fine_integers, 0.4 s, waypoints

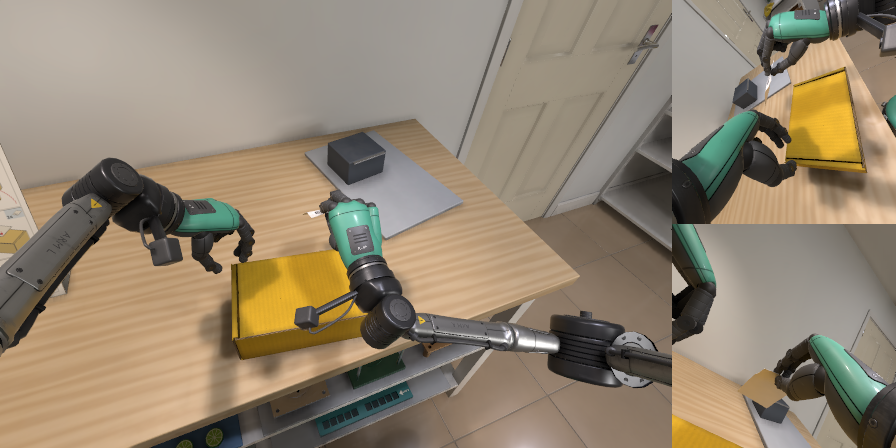R 578 -37 196, 85 -22 -49, 47 -12 87, 0, tips 15 41 124, 23 52 125, 6 52 125, -10 43 56, -22 42 51. L 595 144 159, 0 0 -100, -19 98 -1, 27, tips 15 -26 124, 24 -68 125, 6 -68 125, -10 -40 66, -22 -39 60. Base. Camera 208 187 614, 58 -38 -72, -51 -86 3
57787,-3716,19598,17237,13395,7860,0,1529,4062,12365,2335,5225,12538,627,5190,12508,-1011,4332,5583,-2188,4174,5120,59479,14389,15909,-3020,31229,-85,2695,1505,-2618,12389,2362,-6806,12514,647,-6819,12484,-962,-4025,6601,-2152,-3904,5974,0,0,0

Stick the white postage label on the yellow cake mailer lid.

53567,2067,19202,17649,12914,7347,0,1611,4665,12161,2256,4914,12366,566,4817,12328,-1023,4361,5561,-2148,4173,5120,59484,14387,15886,-3021,31228,-91,2681,1519,-2598,12392,2372,-6735,12513,645,-6839,12490,-968,-4049,6615,-2127,-3908,5978,-4,-5,-3
